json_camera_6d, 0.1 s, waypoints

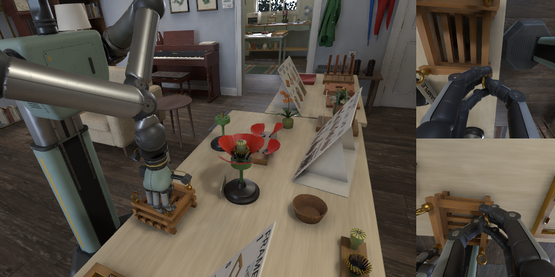R -123 196 708, 8 87 48, -30 48 -82, 0, tips 0 -2 143, 23 -3 144, 0 11 146, -23 -2 145. L -176 121 856, 8 88 47, -87 -18 47, 0, tips 0 4 143, 23 2 143, 0 -11 147, -23 5 143. Base. Camera 607, -7 -88 -48
{"right": {"position": [-0.123, 0.196, 0.708], "rotation": [0.951, 0.078, -0.298, -0.297, 0.482, -0.824], "gripper": 0.000, "thumb": [0.000, -0.002, 0.143], "index": [0.023, -0.003, 0.144], "middle": [0.000, 0.011, 0.146], "ring": [-0.023, -0.002, 0.145]}, "left": {"position": [-0.176, 0.121, 0.856], "rotation": [-0.494, 0.445, -0.747, -0.866, -0.177, 0.468], "gripper": 0.000, "thumb": [0.000, 0.004, 0.143], "index": [0.023, 0.002, 0.143], "middle": [0.000, -0.011, 0.147], "ring": [-0.023, 0.005, 0.143]}, "base": [0.000, 0.000, 0.000]}

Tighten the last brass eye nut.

{"right": {"position": [-0.120, 0.197, 0.706], "rotation": [0.572, 0.352, -0.741, -0.816, 0.335, -0.471], "gripper": 0.000, "thumb": [0.000, 0.010, 0.137], "index": [0.023, -0.006, 0.143], "middle": [0.000, 0.003, 0.144], "ring": [-0.023, -0.006, 0.143]}, "left": {"position": [-0.176, 0.121, 0.855], "rotation": [-0.254, 0.478, -0.841, -0.964, -0.055, 0.260], "gripper": 0.000, "thumb": [0.000, 0.007, 0.143], "index": [0.023, -0.001, 0.144], "middle": [0.000, -0.011, 0.147], "ring": [-0.023, 0.003, 0.143]}, "base": [0.000, 0.000, 0.000]}
